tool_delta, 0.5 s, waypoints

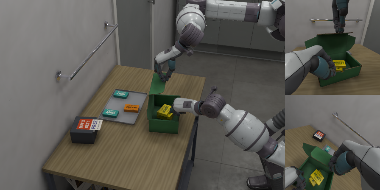R 88 875 1350, 0 100 1, -99 0 15, 0, tips 21 49 153, 30 62 154, 6 60 152. L 162 1026 1276, -7 83 56, 97 18 -15, 0, tips 21 -50 153, 30 -65 155, 6 -63 154. Base. Camera 1128, -1 59 81, 100 2 0

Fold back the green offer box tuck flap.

R500509556500500500500t501509497i499496498m500501501 L498500502500500500500t500497499i500502499m500499500 B500500500
